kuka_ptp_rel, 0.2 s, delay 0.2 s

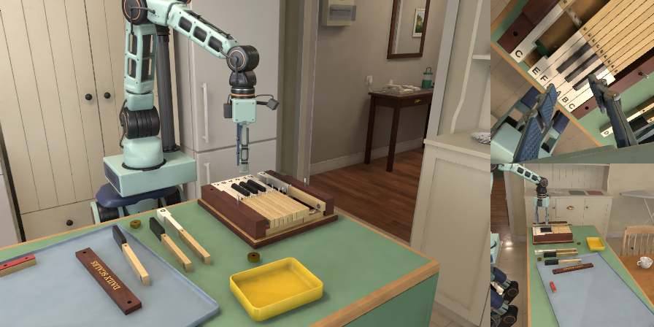R joints 4 10 30 109 -6 63 -36, 410 160 133, -1 -1 -100, 90 -43 0, 58. Torso joints 302. Base. Camera 1254 -379 472, -79 52 -32, 55 84 0

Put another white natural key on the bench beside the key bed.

PTP_REL {A1 -2.94, A2 2.35, A3 2.19, A4 0.65, A5 -2.13, A6 -2.28, A7 -2.53}
